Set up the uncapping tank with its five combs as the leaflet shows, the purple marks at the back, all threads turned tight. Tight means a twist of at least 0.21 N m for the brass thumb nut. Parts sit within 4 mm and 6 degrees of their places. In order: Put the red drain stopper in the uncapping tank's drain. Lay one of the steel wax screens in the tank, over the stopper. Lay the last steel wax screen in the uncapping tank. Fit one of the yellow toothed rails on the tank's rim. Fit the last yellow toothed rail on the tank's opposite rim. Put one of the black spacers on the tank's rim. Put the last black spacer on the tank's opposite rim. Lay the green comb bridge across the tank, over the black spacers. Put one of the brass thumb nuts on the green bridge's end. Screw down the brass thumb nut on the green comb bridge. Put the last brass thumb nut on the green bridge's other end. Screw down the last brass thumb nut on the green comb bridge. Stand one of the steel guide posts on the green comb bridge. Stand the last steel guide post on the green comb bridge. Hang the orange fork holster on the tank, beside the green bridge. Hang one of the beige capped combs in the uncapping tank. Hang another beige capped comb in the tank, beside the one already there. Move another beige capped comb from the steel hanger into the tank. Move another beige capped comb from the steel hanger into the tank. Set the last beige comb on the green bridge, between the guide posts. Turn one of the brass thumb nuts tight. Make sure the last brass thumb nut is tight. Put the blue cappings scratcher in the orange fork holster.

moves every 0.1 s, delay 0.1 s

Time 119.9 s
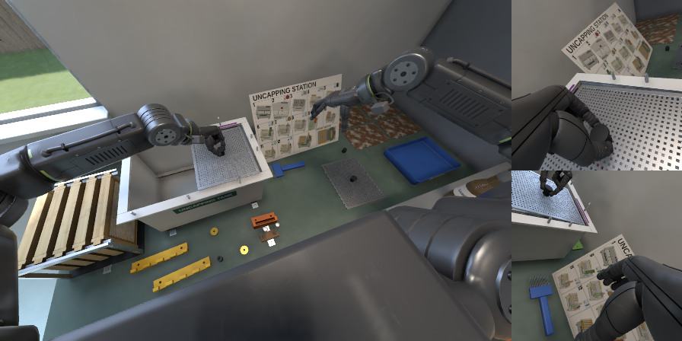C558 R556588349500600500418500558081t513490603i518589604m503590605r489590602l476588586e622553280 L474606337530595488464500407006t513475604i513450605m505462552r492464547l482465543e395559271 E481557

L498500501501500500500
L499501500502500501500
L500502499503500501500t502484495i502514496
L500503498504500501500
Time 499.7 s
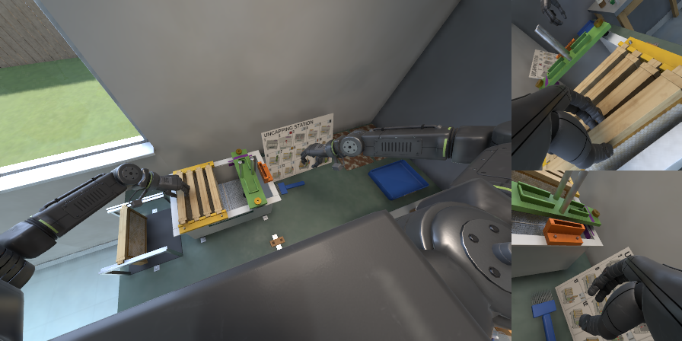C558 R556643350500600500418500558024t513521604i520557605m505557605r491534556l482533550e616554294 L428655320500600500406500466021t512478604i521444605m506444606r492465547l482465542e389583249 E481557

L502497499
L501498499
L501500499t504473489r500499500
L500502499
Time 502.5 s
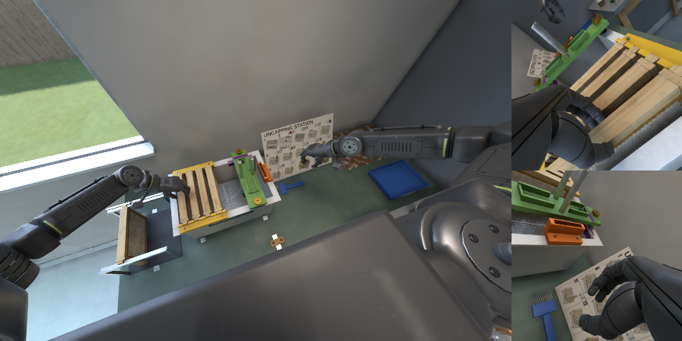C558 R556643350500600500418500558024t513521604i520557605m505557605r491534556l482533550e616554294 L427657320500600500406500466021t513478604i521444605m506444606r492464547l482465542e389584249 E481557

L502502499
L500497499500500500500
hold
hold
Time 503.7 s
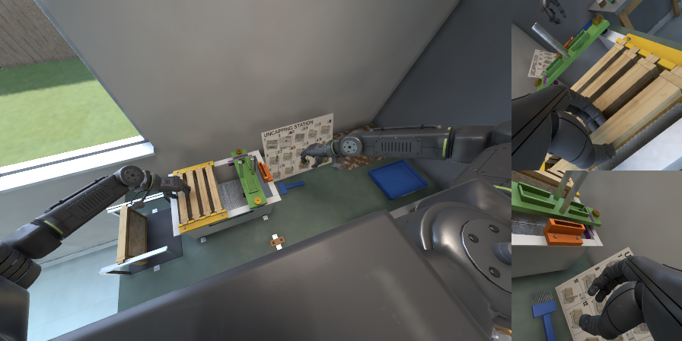C558 R556643350500600500418500558024t513521604i520557605m505557605r491534556l482533550e616554294 L428657321501600501406501466024t513481605i520444605m506445606r492464547l482465542e389584249 E481557

Lt500501499i500497500m500496500
Lt500503499i500496500m500494500
Lt500503500m500493501
L500498499t500502500m501492501
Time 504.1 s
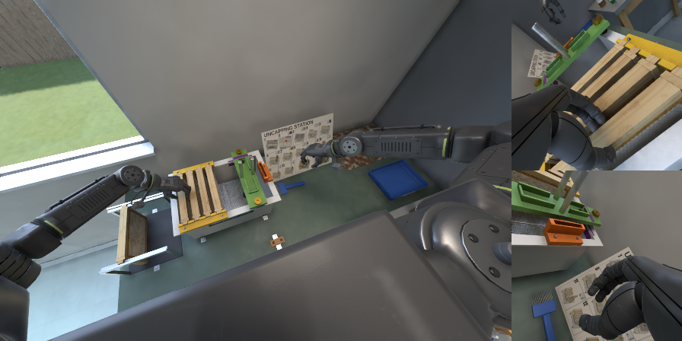C558 R556643350500600500418500558024t513521604i520557605m505557605r491534556l482533550e616554294 L428657321501600500406501466029t513483604i520440605m506443605r492464547l482465542e389584249 E481557

L500490499i501499500m501492501
L496483496501500501500t500502500i500496500m500488501r500500501l500501502
L481480487504500502500i500497500m499492500r500501503
L464482477507500503500m499499500r500503504l501502505
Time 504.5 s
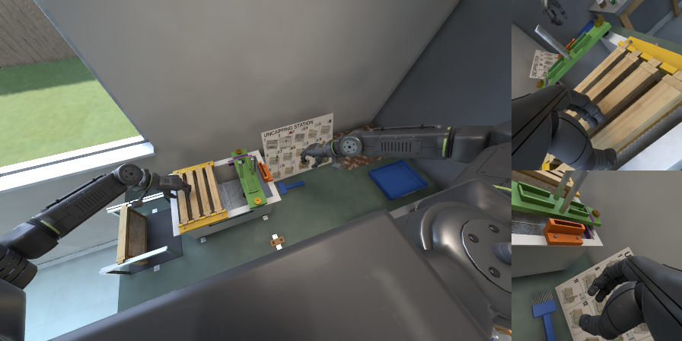C558 R556643350500600500418500558024t513521604i520557605m505557605r491534556l482533550e616554294 L427653320500600501406500466037t513485604i521437605m506433606r492464548l481465543e386582246 E481557

L451486470509500503500t500500501m499504500r500501505l500501503
L446490467510500504500
L444496466511500504500t500499500r500501503l500500501e485484457
L444502467511500504500r500500503l501500503e489485460
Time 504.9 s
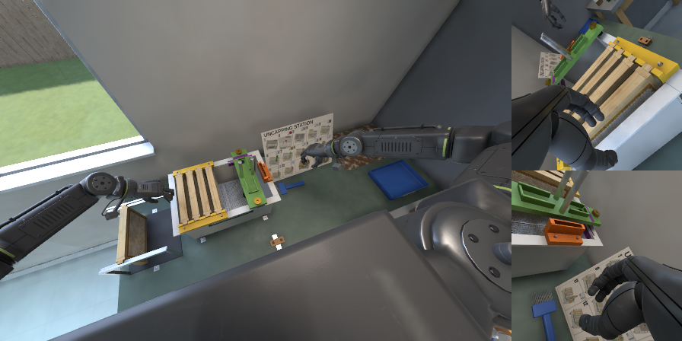C558 R556643350500600500418500558024t513521604i520557605m505557605r491534556l482533550e616554295 L410649310495599513406500466037t513486605i520436605m505435606r492466553l481467547e380576230 E481557

L446512468511500504500e493490465
L448520468511500504500
L449525469511500505500
L449526469511500505500
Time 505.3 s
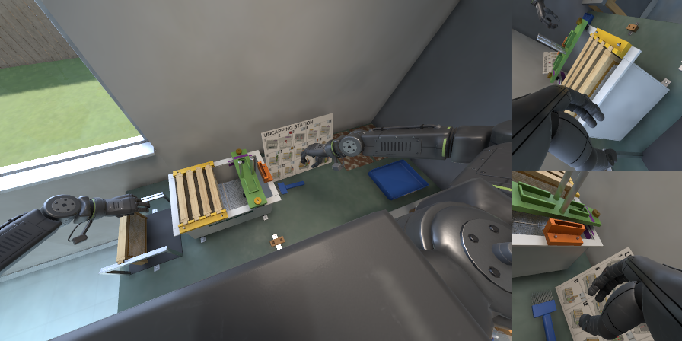C558 R556643350500600500418500558024t513521604i520557605m505557605r491534556l482533550e616554294 L391653299491596526406500466037t513485604i520436605m505436606r492466555l482467550e378573218 E481557

L451527470510500505500
L457526473509500504500
L471524482506500503500
L485521490504500502500
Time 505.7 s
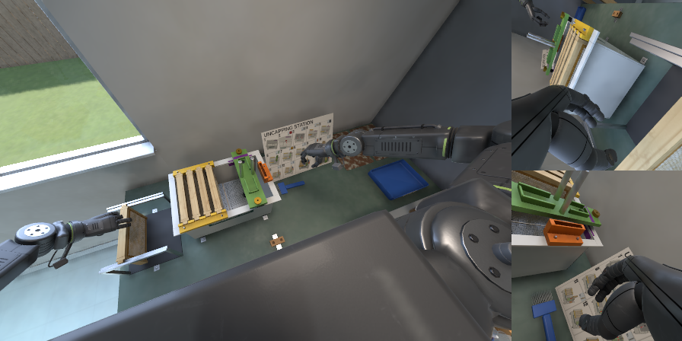C557 R556642350500600500418500558024t513521604i520557605m505557605r491534556l482533550e616554295 L374662290486592538406500466037t513485604i520436605m505436606r492466555l482467550e380578214 E481557

L496514496
hold
hold
hold
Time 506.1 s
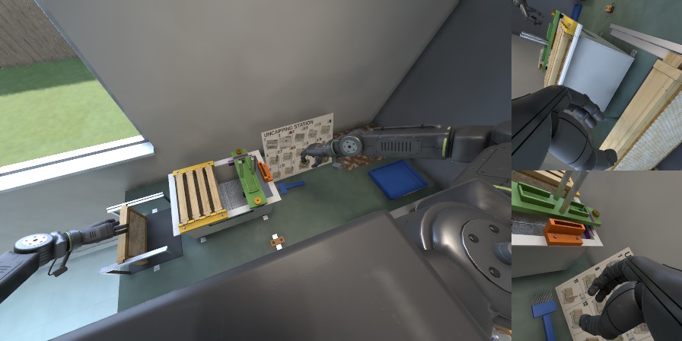C558 R556642350500600500418500558024t513521604i520557605m505557605r491534556l482533550e616554295 L371667288485591540406500466037t513485604i520436605m505436606r492466555l482467550e381580214 E481557

hold
hold
hold
L501499500
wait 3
L499506499500501500500
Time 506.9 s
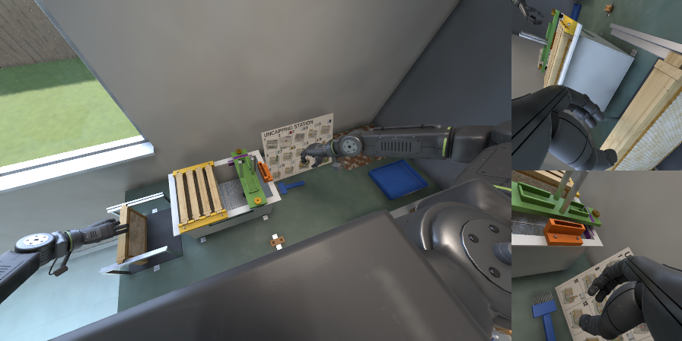C558 R556642350500600500418500558024t513521604i520557605m505557605r491534556l482533550e616554295 L372667289485591540406499466037t513485604i520436605m505436606r492466555l482467550e381580214 E481557

L498514499
L498519499
L499519499
L500513499500500500500
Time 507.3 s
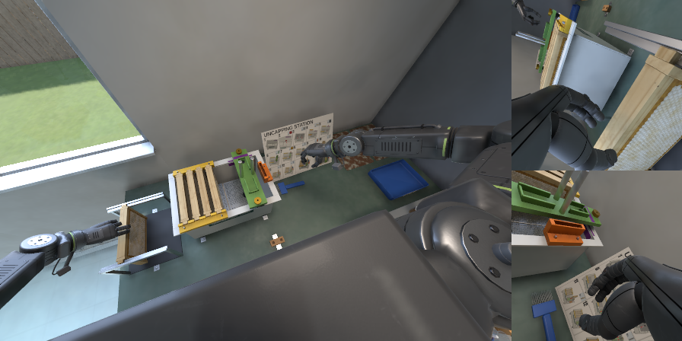C558 R556642350500600500418500558024t513521604i520557605m505557605r491534556l482533550e616554295 L371672289486591540406500467037t513485604i520436605m505436606r492466555l482467550e383585217 E481557

hold
hold
hold
Lt500496500i499505500m500506500
hold
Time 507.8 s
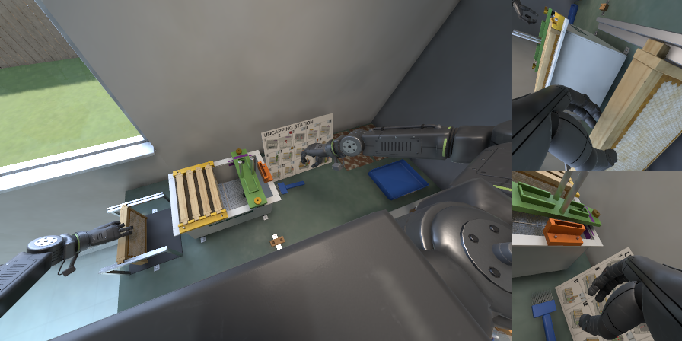C558 R556642350500600500418500558024t513521604i520557605m505557605r491534556l482533550e616554295 L371674289486591540406500467036t513485604i520436605m505436606r492466555l482467550e383586218 E481557

L500499500t500496500i500505500m500506500
Lt500496500i500505500m500506500
Li500505500m500506500
Lt500497500i500503500m500501499
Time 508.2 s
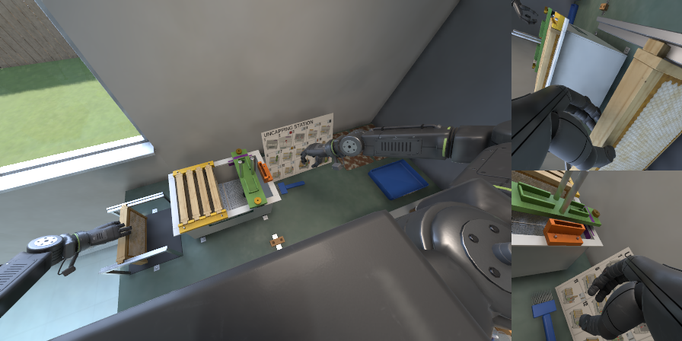C558 R556642350500600500418500558024t513521604i520557605m505557605r491534556l482533550e616554295 L371674289486591540406500467025t513480604i520442606m505443606r492466555l482467550e383586218 E481557

Lt500496499i500503499m500504498
Lt501485496i499507498m500509496r500500498l500500499
Lt502476492i498513496m499514495l500500498
Lt502474490i498514495m499515494r500500497
Lt502474490i498515495m499515494l501500498
Lr500500498l501500498
Lr500500498
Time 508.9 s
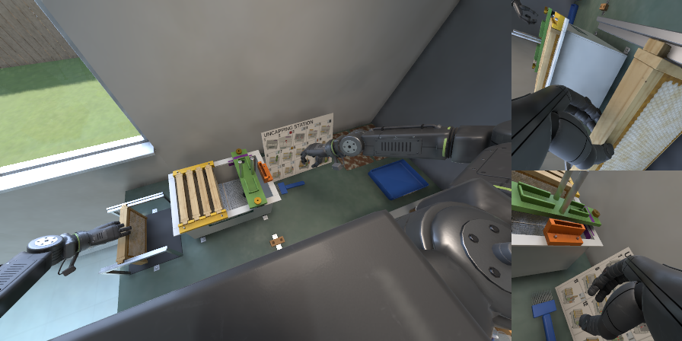C558 R556642350500600500418500558024t513521604i520557605m505557605r491534556l482533550e616554295 L371674289486591540406500467021t513478604i520444605m505444605r492466552l483467547e383586218 E481557

L500497499t503474490r500500498l500500498
L500493499e497493500
L500486499r500500498l500500498
L500480499
L501478498
